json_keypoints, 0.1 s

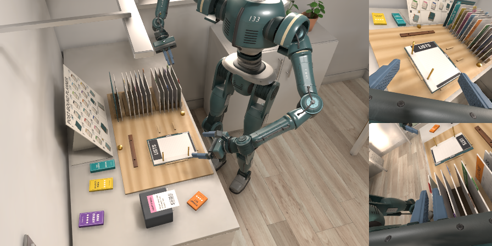R 294 -270 240, 34 74 -58, 80 -55 -24, 10. L 548 146 149, 24 -85 -46, -95 -30 7, 110. Base. Camera 1266 677 1199, -53 -46 -72, -67 74 2
{"right": {"points": [253.4, -359.1, 309.8, 282.0, -261.9, 243.8, 305.8, -278.2, 236.8]}, "left": {"points": [518.9, 248.7, 204.5, 485.8, 126.4, 153.7, 609.3, 166.0, 144.4]}, "base": [0.0, 0.0, 0.000]}

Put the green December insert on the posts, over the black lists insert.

{"right": {"points": [223.8, -393.2, 293.2, 254.3, -304.7, 216.7, 279.2, -320.9, 213.7]}, "left": {"points": [519.2, 248.4, 204.3, 486.1, 126.2, 153.4, 609.6, 165.8, 144.1]}, "base": [0.1, -0.1, 0.000]}
